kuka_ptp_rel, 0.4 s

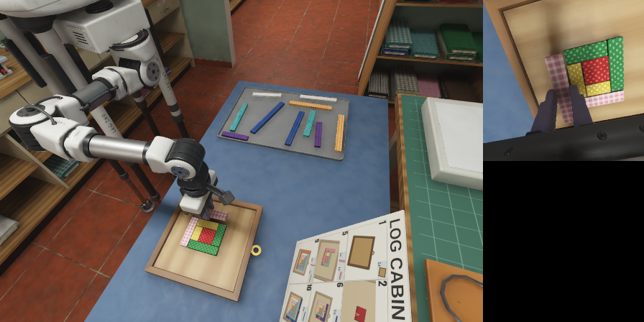R joints 82 99 -92 104 -82 85 6, 671 -244 62, 0 0 -100, 27 -96 0, 20. Torso joints 591. Base. Camera 958 -429 638, -40 50 -77, 84 54 -9

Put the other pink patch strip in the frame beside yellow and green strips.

PTP_REL {A1 -0.24, A2 -1.19, A3 -1.67, A4 0.04, A5 -1.57, A6 -1.31, A7 0.19}
GRIP(0.2)
